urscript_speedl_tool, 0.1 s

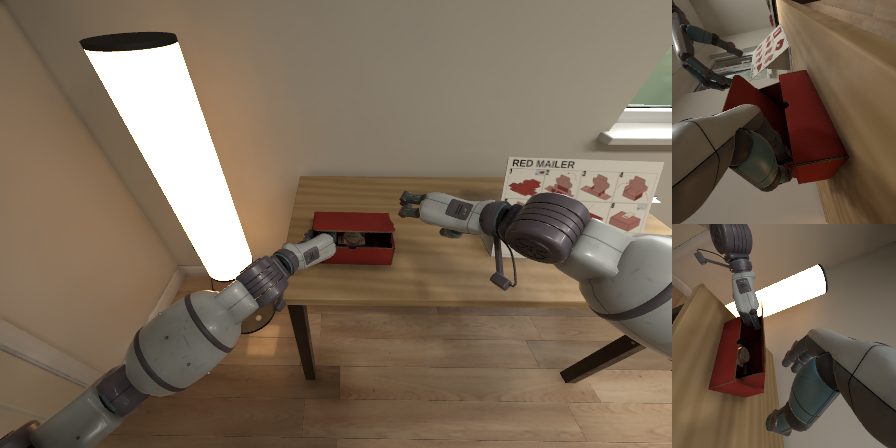R 215 420 460, 3 76 65, -87 -30 40, 85, tips 21 6 153, 30 111 155, 6 111 155. L -55 533 531, -9 35 93, -97 18 -16, 2, tips 19 -41 153, 30 -58 153, 7 -70 153. Base. Head 0 43. Camera 1411, 0 68 73, 100 0 0

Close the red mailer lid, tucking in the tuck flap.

speedl(in_tool([-0.024, 0.075, -0.041, 0.10, 0.65, 0.33]), a=5) # right
rq_move(32) # right
set_thumb([0.000, -0.026, 0.000]) # right
set_index([0.000, 0.026, 0.000]) # right
set_middle([0.000, 0.030, 0.000]) # right
speedl(in_tool([0.000, 0.000, 0.000, 0.00, 0.00, 0.00]), a=5) # left
rq_move(255) # left
set_thumb([0.000, 0.000, 0.000]) # left
set_index([0.000, 0.000, 0.000]) # left
set_middle([0.000, 0.000, 0.000]) # left
set_base([0.000, 0.000, 0.00])
set_head([0.00, 0.00])
